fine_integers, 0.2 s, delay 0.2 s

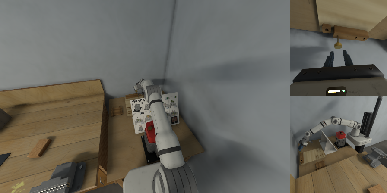R 936 35 126, 65 23 -72, -34 94 -1, 30. Base. Camera 7 132 785, 75 -16 -64, -21 -98 0
93604,3468,12564,-4211,23449,1582,3042,0,0,0

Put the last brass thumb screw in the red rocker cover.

93508,3496,10381,-4218,23446,1579,3042,9,-1,0
